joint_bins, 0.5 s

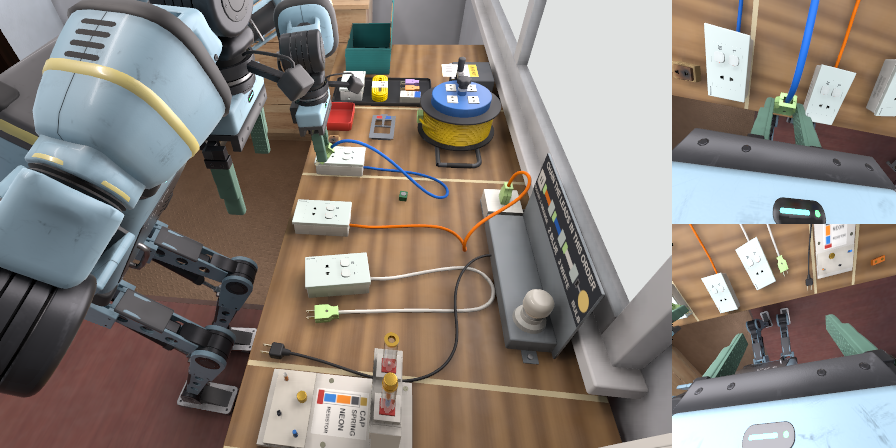R joints 164 41 -82 106 -50 112 -105, 390 -187 314, 0 0 -100, 0 -100 0, 110. L joints 152 36 -97 122 -73 85 -95, 426 117 128, 10 -1 -99, 0 -100 1, 27. Torso joints 264. Base. Camera 566 -569 634, -12 68 -72, 99 13 -5

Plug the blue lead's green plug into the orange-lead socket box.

128 128 128 128 128 128 128 255 127 81 121 163 48 124 217 1 128 128 128 128
